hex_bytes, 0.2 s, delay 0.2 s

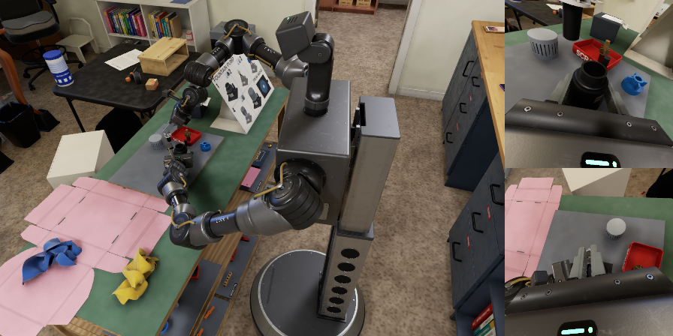R -381 801 1077, -68 73 0, 0 0 100, 9. L -348 929 1076, -12 33 94, 99 0 13, 58. Base. Camera 968, -3 69 72, 100 4 0

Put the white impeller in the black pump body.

796803853800800800FFF80080080080080080095D800800800
